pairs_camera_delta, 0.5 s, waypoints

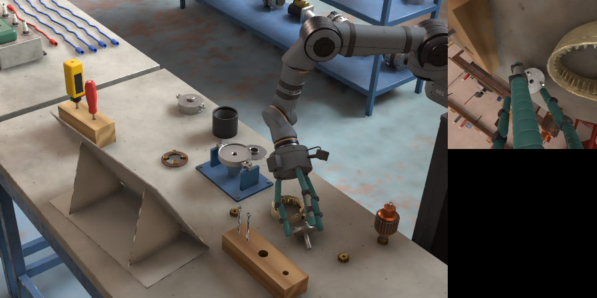R 202 190 1666, 20 93 -33, -16 36 92, 82. Base. Camera 1953, 2 -82 -57

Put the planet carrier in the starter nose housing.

position x=+0 y=+0 z=+0 rotation rx=+0.1 ry=+0.1 rz=+0.1 grip=-19
